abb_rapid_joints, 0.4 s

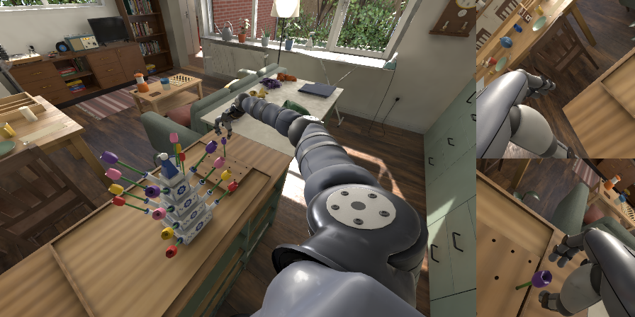R joints 67 55 -66 47 91 -49 -22, 664 -532 182, 0 0 -100, 99 11 0, 43, tips 15 18 124, 24 76 125, 6 76 125, -10 41 66, -22 39 59. L joints 81 58 -47 109 69 -99 41, 534 295 454, 0 0 -100, -100 0 0, 96, tips 15 12 123, 21 -106 124, 4 -106 125, -13 -107 122, -28 -104 102. Torso joints 825. Base. Head -46 43. Camera 108 -60 702, 51 -52 -68, -72 -70 0
T_ROB_R: MoveAbsJ [67.0,54.9,-66.5,46.7,90.8,-48.9,-22.4], vmax, fine, tool0;
T_ROB_R: g_MoveTo 43.0;
T_ROB_R: Set_thumb [15.1,17.7,124.5];
T_ROB_R: Set_index [23.9,75.8,125.4];
T_ROB_R: Set_middle [5.9,75.6,125.2];
T_ROB_R: Set_ring [-9.9,40.6,66.3];
T_ROB_R: Set_little [-21.5,39.5,59.2];
T_ROB_L: MoveAbsJ [81.3,58.0,-47.4,109.1,69.3,-98.6,40.8], vmax, fine, tool0;
T_ROB_L: g_MoveTo 96.0;
T_ROB_L: Set_thumb [15.1,12.0,123.1];
T_ROB_L: Set_index [21.1,-105.7,124.2];
T_ROB_L: Set_middle [4.0,-106.2,125.3];
T_ROB_L: Set_ring [-12.5,-106.9,121.5];
T_ROB_L: Set_little [-28.1,-104.4,102.2];
Set_torso [824.7];
Set_base [0.0,0.0,0.0];
Set_head [-45.8,43.0];

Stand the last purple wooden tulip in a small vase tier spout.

T_ROB_R: MoveAbsJ [64.0,52.0,-65.3,41.9,91.9,-46.4,-26.2], vmax, fine, tool0;
T_ROB_R: g_MoveTo 28.6;
T_ROB_R: Set_thumb [15.1,24.0,124.5];
T_ROB_R: Set_index [23.9,67.3,125.4];
T_ROB_R: Set_middle [5.8,67.4,125.2];
T_ROB_R: Set_ring [-9.9,40.6,66.5];
T_ROB_R: Set_little [-21.3,39.4,58.9];
T_ROB_L: MoveAbsJ [81.3,58.1,-47.3,109.3,69.3,-98.6,40.9], vmax, fine, tool0;
Set_base [0.2,0.0,0.0];
Set_head [-45.7,43.0];
